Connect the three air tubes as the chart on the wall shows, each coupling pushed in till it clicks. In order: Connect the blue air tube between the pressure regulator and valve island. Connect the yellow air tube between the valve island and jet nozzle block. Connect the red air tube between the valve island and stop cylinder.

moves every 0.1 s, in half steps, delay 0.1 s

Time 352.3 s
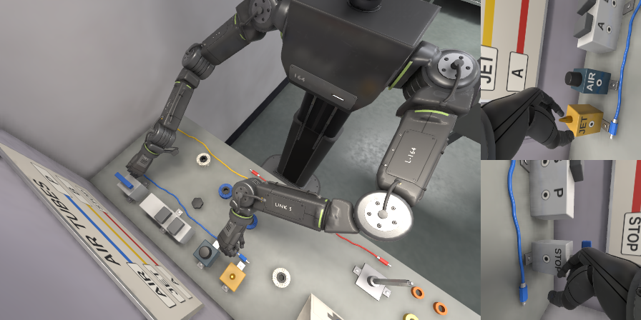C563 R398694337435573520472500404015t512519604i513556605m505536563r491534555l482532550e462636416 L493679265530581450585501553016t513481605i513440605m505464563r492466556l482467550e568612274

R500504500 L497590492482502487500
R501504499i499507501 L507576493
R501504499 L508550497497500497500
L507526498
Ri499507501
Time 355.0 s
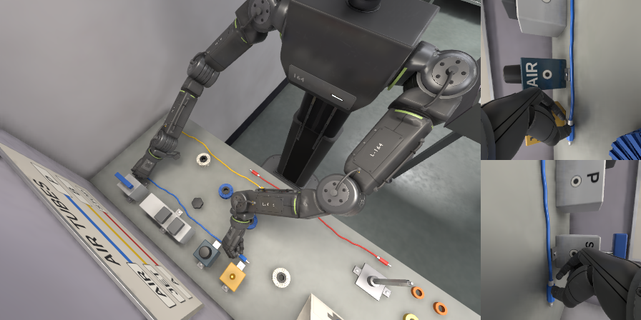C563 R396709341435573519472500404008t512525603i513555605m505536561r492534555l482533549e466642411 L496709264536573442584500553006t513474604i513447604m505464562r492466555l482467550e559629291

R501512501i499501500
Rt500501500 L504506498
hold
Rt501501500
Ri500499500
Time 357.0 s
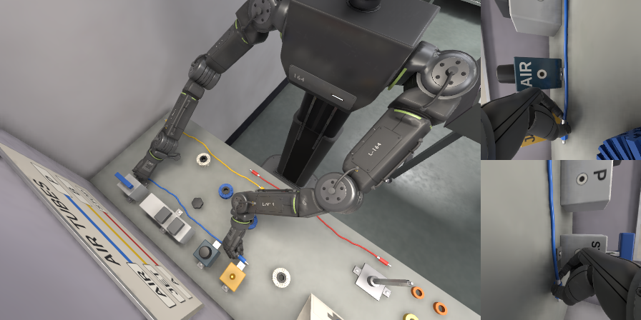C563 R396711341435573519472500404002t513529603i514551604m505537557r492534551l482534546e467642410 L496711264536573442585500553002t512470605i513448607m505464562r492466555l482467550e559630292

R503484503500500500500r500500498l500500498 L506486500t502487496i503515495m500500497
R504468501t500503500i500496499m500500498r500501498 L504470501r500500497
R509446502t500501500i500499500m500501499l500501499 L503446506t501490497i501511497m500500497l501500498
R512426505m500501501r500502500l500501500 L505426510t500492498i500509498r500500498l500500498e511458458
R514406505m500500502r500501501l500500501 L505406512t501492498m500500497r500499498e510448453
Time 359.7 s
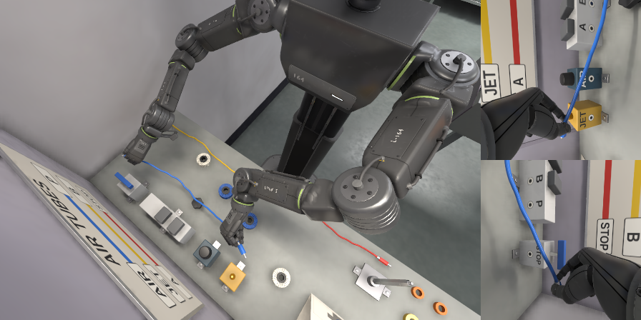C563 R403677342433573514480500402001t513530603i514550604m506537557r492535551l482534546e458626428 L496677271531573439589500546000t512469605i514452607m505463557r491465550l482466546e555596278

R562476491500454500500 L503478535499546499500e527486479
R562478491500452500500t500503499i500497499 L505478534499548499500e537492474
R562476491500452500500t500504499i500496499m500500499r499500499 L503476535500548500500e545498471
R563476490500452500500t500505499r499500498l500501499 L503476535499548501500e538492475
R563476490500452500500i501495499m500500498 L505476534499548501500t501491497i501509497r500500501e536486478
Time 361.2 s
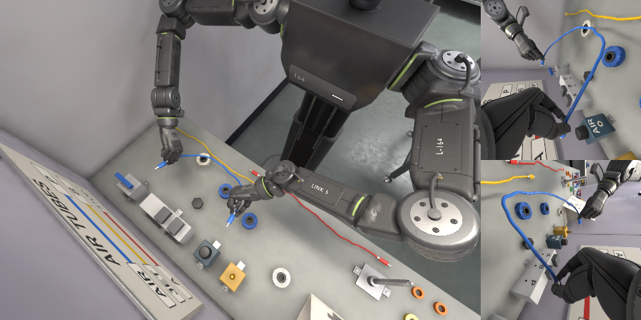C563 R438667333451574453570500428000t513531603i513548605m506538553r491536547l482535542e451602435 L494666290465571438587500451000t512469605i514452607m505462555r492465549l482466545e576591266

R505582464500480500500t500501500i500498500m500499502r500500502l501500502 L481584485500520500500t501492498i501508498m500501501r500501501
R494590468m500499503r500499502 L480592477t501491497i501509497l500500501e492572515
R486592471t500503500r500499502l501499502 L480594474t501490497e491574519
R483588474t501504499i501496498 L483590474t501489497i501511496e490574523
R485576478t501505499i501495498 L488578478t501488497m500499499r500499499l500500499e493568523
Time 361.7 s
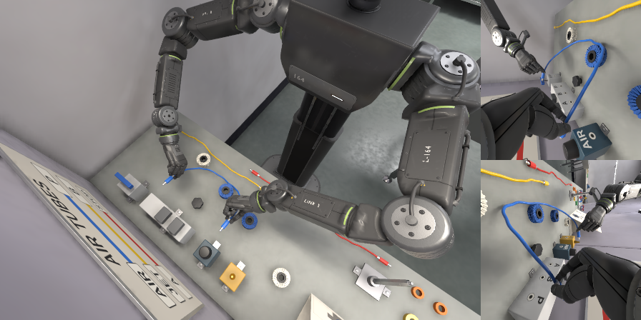C563 R439682325459574447579500439001t512530604i513549605m506537555r492535549l482534544e451615426 L489682287457571444579500439000t512469605i514452607m505463556r492465550l482466545e576602268

R488562484t501506498 L489564482t501487496i502513496l500499498e495556520
R495540490t501507498i501493498m500500499r500501499l500501499 L495540488m500499498r500499498e495536514
Rt501506498i501494498m500500498r500501498
Rt500503499i500497499m500500499r500500499 L501504499t501489497i502511497
Rm500500501r500500501l500500501 Lt501491497i501509497m500501501r500500501l501500501
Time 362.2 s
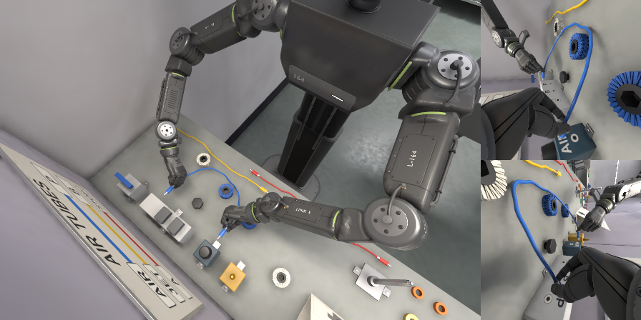C563 R436695322459574447579500439000t513530604i514548605m506537555r492536549l482535544e454625420 L486694284457571444579500439000t512469605i513452607m505462554r492464548l482465544e575612271

Rr500499502 Lm500501502r500501502
Rm500500502 Lt501489497i501509497l501501502
Lm500500502
hold
R501504499501500499500 L501506499
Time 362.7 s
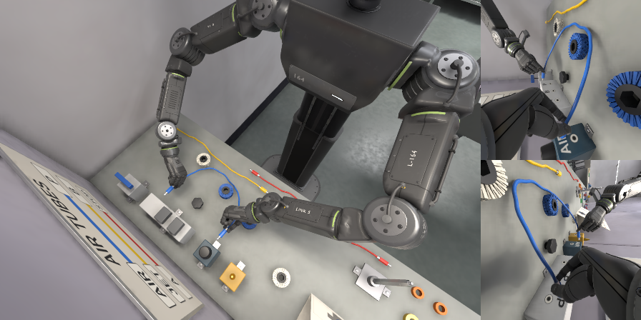C563 R436695322459574447579500439000t513530604i513549605m506537556r492535550l482534545e454625420 L486695284457571444579500439000t512471606i514454606m505463556r492465550l482466545e575613272

R498516496506500497500 L497518497504498498500
R495528490510500492500e500512465 L494532495506498497500
R495536488511502491500e499514456 L491538492507496495500
R494534486511502491500 L491536489506496497500
R494522486 L489524488
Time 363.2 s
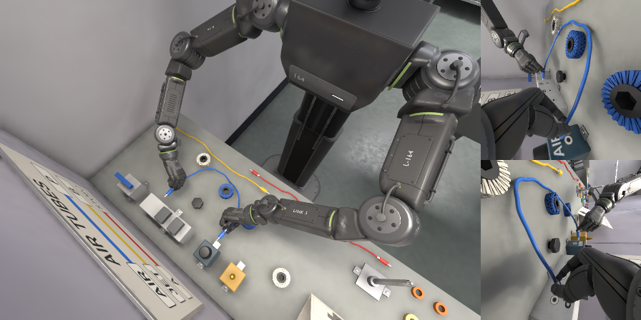C563 R435699321461577450579500439000t513530604i513549605m506537556r492535550l482535545e454626416 L485699283459573445580500440000t512471606i513454606m505463557r492465550l482466546e573616273

R494512489506500497500 L491512489
hold
hold
hold
hold
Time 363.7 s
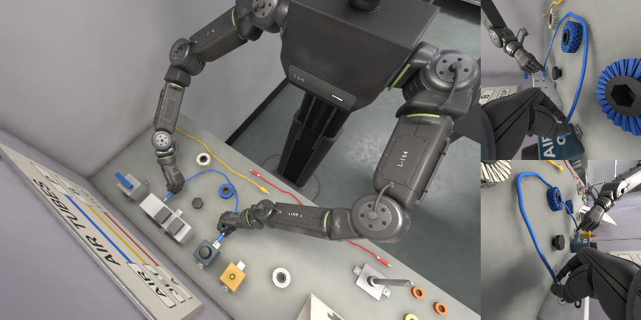C563 R434702319463580453579500438000t513530604i513549605m506537556r492535550l482535545e455628411 L483702281460574446581500441000t512471606i513454606m505463557r492465550l482466546e572619275

hold
hold
R504498498
hold
hold
R504498501
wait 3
R500498497499500501500 L500500497500496500500
R497498494 L497500494500492500500
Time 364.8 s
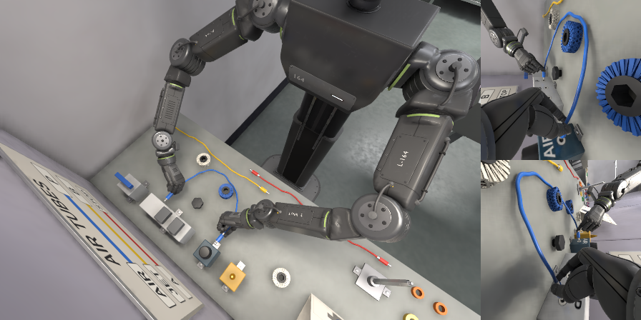C563 R434702319463580453579500438000t513530604i513549605m506537556r492535550l482535545e455628411 L483702281460574446581500441000t512471606i513454606m505463557r492465550l482466546e572619275

R495498490 L494500492500492500500
R494498489499500501500 L492498490
R494498489499498501500 L494498489500502500500
R494498489499496501500 L495498488500510500500
R492498490500492500500 L494498486500516500500
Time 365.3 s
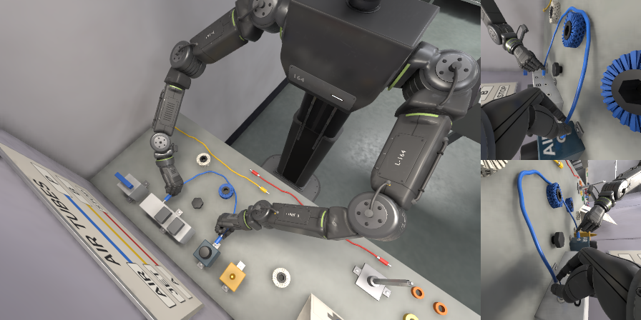C563 R432702317463579452579500439000t513530604i513549605m506537556r492535550l482535545e455629409 L481702280462574445582500443000t512471606i513454606m505463557r492465550l482466546e571619276

R492498488500492500500 L495498485500520500500
R492498488500494500500t499504499i501496499l501499500 L495498485t501486496i502509497
Rt499505499i501495499 Lt500485496i502510497m500500499
Rt498506498i501494498m500500499r500501499l500500499 L497500489t499484495i502511496r500500499l500500499
Rt497507498i501493498m500500498r500501498 L497500492499502501500t499483495i501512496m500500498r500499498
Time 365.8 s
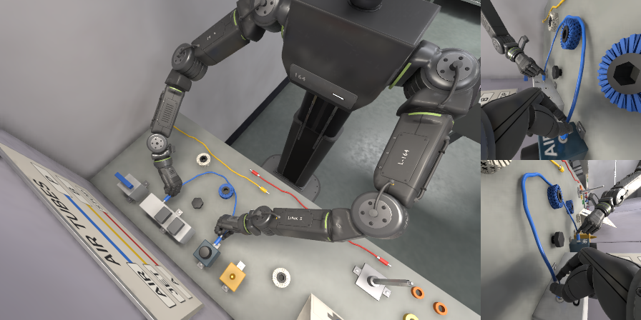C563 R432702316465580450582500442000t515530604i514548605m506537556r492535550l482534545e456630406 L481702279457574449576500435000t515471606i514454606m505463556r492465550l482466545e572620276

Rl500501499 L497500492m500500498l500499498
Rt498507498m500500498r500501498l500501499 Li502513496r500499498
Rl500501499 Lt499483495m500499498
hold
R498498496t499512496i501488495 L498498493500500500500t499478492i502518492
R495498493t499516494i502484493 L497498492501500499500t500475490i503522490
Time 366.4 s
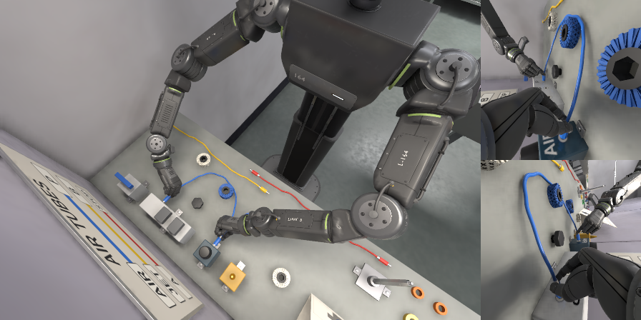C563 R431702316465580450582500442000t515531604i514549605m506537554r492536548l481535543e456630406 L481702278456574449576500435000t515470606i515453607m505462553r492464548l482465543e572620276

R491500492499498501500m500501499 L494498489503500497500t500475490i503523490
R488500489 L492498488
R485500487 L491498483
R485500484 L490500481
R483500480 L489502477
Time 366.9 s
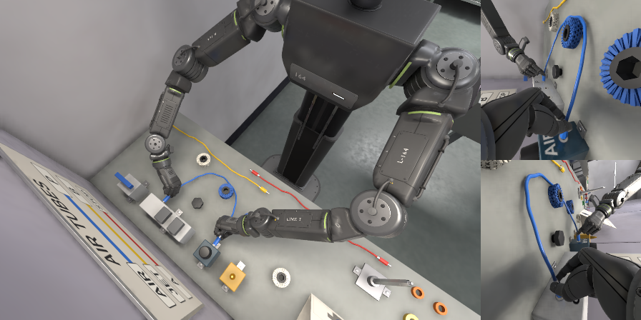C563 R431702316466579450583500444000t515531604i514548605m506538553r492536548l481535543e456630405 L480702278457575450575500434000t516468606i513452607m505462553r492464548l482465543e571619276

R482500478 L487504475
R480502477 L487504472
R478502477499500501500 L487504470
R477502474 L486504468
Rt498509497i501491497
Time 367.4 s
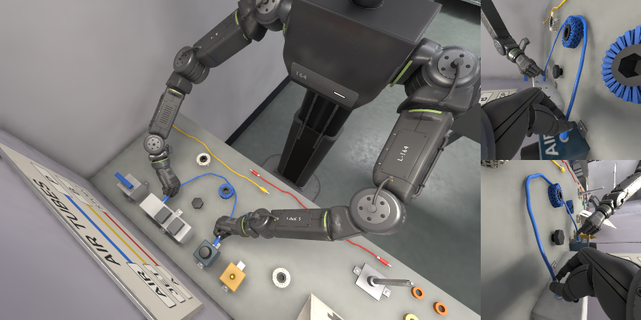C563 R430702315466579449583500444000t516531604i514548604m506538553r492536548l481535543e456631402 L480702278457576451575500434000t517468606i513452607m505462553r492464548l482465543e570620277

Rt497505498i500494498m500499502r500499501l501499501
hold
Ri500493498m500499503r500499503l501499502
hold
R484504482
Rm499500502l500500501 L490504472499498501500
L492502476497500503500
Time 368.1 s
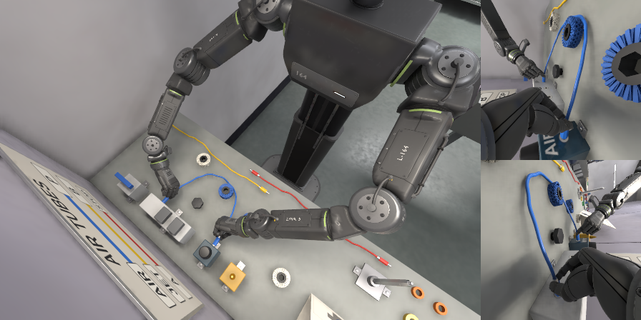C563 R430702314466579449583500445000t517532603i515549605m506537556r492535551l482534545e457631401 L480702278457576451575500434000t517468606i513452607m505462553r492464548l482465543e570620277

L495502479497502503500
L498502482497504503500
L499502486499506501500
L499502489497506500500
L501504493497506500500
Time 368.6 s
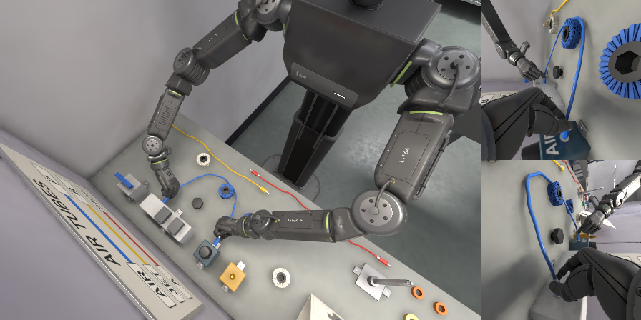C563 R430702314467579449583499445000t517532603i515549605m505537558r492535551l482534546e457631401 L480702277454575452573500432000t517467606i513452607m505462553r492464548l482465543e572621277

L503504494499506501500
hold
L500504492500504500500
L495504490t499479492i504522491l500500499
L494504486t498485495i503516495
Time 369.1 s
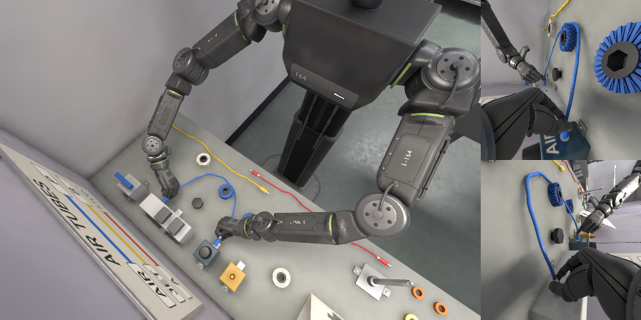C563 R430702314467579449583499445000t518531603i515549605m505537558r492535551l482534546e456631402 L481702277452574453570500429000t516468606i513452607m505462553r492464548l482465543e574622276

L491504483t498486495i503515495
L490504481t498484494i503517494
L489506479t498481493i502519493
L489506477t497478492i500520492
L487506475t497476491i500521491
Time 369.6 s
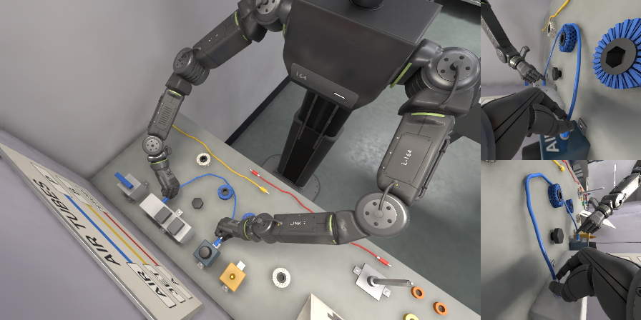C563 R430702314467579449583500445000t518531603i515549605m505537558r492535551l482534546e456631401 L481702277452574453570500428000t518470606i517454607m505462553r492464547l482465542e574622276

L484504470t498475490i504523490
hold
hold
hold
hold
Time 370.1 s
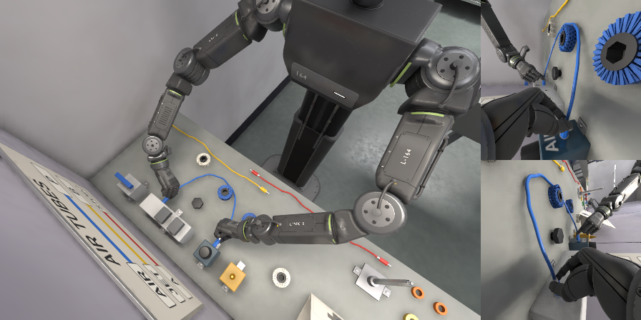C563 R430702314467579449583499445000t518531603i515550605m505537558r492535551l482534546e457631401 L480702276452574454569500428000t517468606i514452607m505462553r492464547l482465542e573623277

R488504489 L495504482
R491504495 L498504487499496501500
R496504499 L501502493
R499504501 L507502498500494500500
R502504507499500501500 L509502502
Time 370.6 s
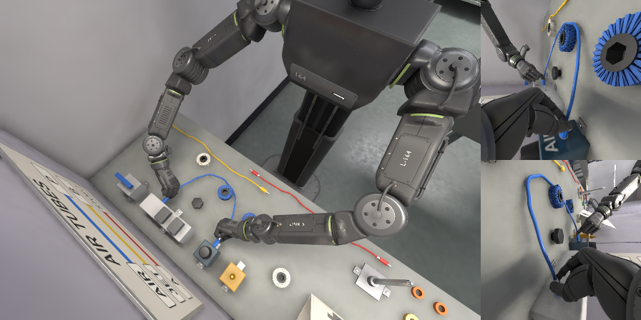C563 R430702314466579449583499444000t516532603i514550605m505537558r492535551l482534546e456631402 L480702276452574453570500429000t516468606i513452607m505462553r492464547l482465542e574622277

R505502510 L512502505
L512500505500496500500
Rt500505498i501491497
Rt499507498i501490497m500500499 Lt501480492i504522491
Rt499508498i501489497r500500499l500500499 Lt501478491i504523490
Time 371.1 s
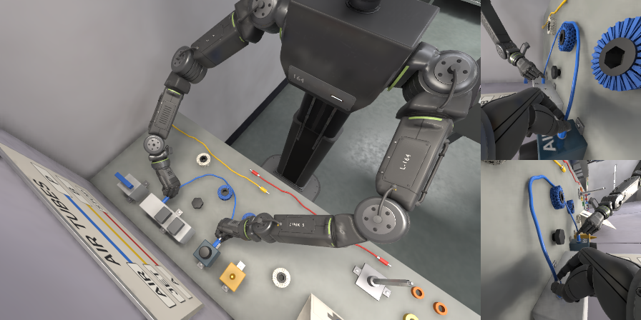C563 R430703315466579448583499445000t514532603i513550605m505537558r492535551l482534546e456631405 L481703276453574452572500431000t514467606i513452607m505462553r492464547l482465542e575621275

Rt500509497i502488496m500500498 Li505525490
Rt500510496i502486495 Lt502477491
Rt500508497i502488496 Lt502481492i504522491l500500501
R501498501t500499499i501497498m500500502r500500502l500500501 L504498501t501493497i502508497m500501504r499500502l500500502
Rt500490501i500506500m500500504l501499503 Lt500508499i500494499m500502507r500503504l501502506
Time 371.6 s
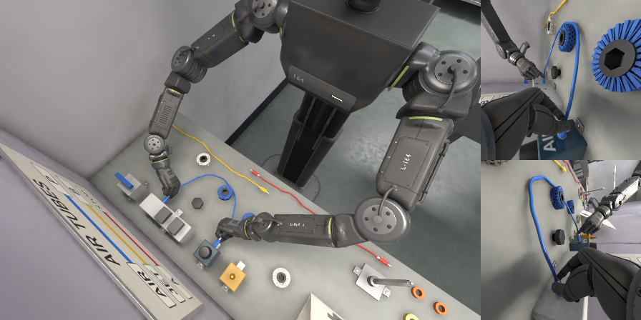C563 R430702315466579448583499444000t513533603i513550605m505537556r492535550l482534545e456631406 L481703276453574452572500431000t513467606i513452607m505462553r492464547l482465543e575621275

R500498500t499487501i499509500r500498503l501498503 L503496503t500514499i499489499m500501505r500501504l500501504
R506488505t499488501i499509500r500498503l500499503 L505488507t500515499i499488498m500499504
R512470514t500494500m500500502 L512474514t500509500m500499503r500500502l500500501
R523448526t500498500i500502500l500500501e478462548 L518456522t500503500i500497500m500500502l500500501
R533428538m500500502r500501501l500500501e474444568 L526440531m500500501r500500502l500500501e497428470
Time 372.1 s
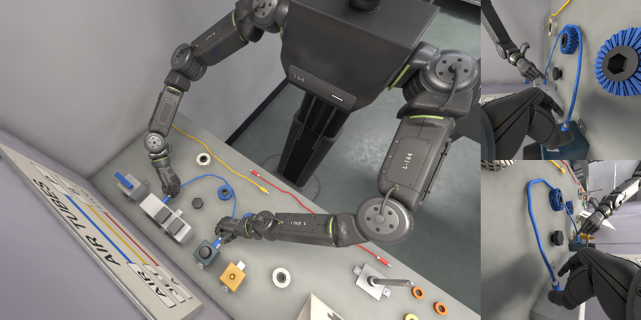C563 R431700317466579449583500444016t513519604i513560605m505537560r492533554l482533549e456630407 L482700278453574452572500431018t513482604i513439605m505463561r492466552l482467548e575619275

R541410550500502500500i500499500e473428581 L532426539i500501501m500500501r500500502l500500501
R545400557500506500500m500500501r500501501e476416589 L541416547
R540406555500516500500m500500501 L543414544501494499500i500501500l501500501
R526426543500530500500 L546420536501482499500r500500501
R510450525499540501500 L541434518501472499500e509446487
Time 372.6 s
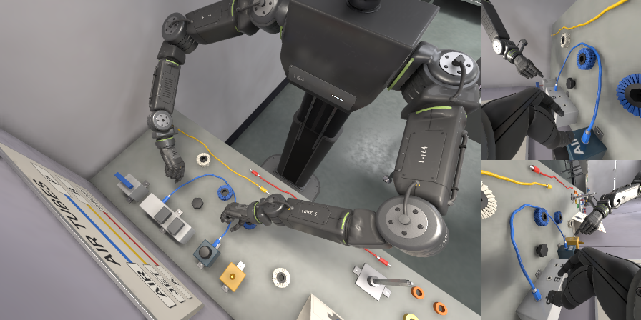C563 R437683327462578451580501440016t513519604i513560605m505537562r492534555l482532550e451615423 L488685286454574451573500432017t513482604i513440606m506463562r492466555l482467549e575603268

R499470510499544501500 L533456500499464499500e517478491
R493484499499546501500e506504511 L522476485499460499500l500501501e515508495
R488492495499546501500 L516490477499458499500e511522499
R483496492499550501500 L513496471500458500500
R478498494497552503500 L513498468500456500500
